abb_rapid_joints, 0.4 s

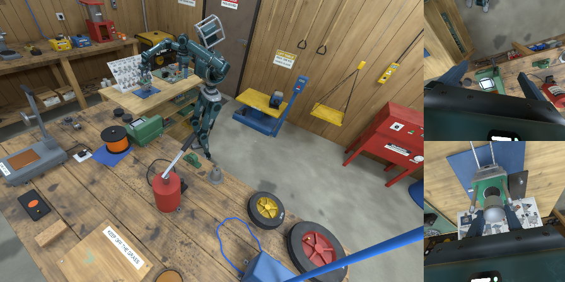R joints 102 39 -112 79 -96 81 -81, 577 -306 1056, 15 -27 -95, 86 51 -1, 43. L joints 151 56 -118 87 -59 115 -150, 390 357 1352, 0 0 -100, 0 100 0, 110. Torso joints 487. Base. Camera 767 1513 1887, -37 -62 -69, -90 41 12
T_ROB_R: MoveAbsJ [102.4,39.2,-111.7,79.0,-96.0,81.3,-80.8], vmax, fine, tool0;
T_ROB_R: g_MoveTo 42.9;
T_ROB_L: MoveAbsJ [150.6,56.1,-118.0,87.3,-58.9,115.2,-149.7], vmax, fine, tool0;
T_ROB_L: g_MoveTo 110.0;
Set_torso [487.0];
Set_base [0.0,0.0,0.0];

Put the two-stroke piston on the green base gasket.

T_ROB_R: MoveAbsJ [101.8,39.1,-111.8,78.9,-96.2,80.9,-80.7], vmax, fine, tool0;
T_ROB_R: g_MoveTo 32.7;
Set_base [-0.1,-0.1,0.0];
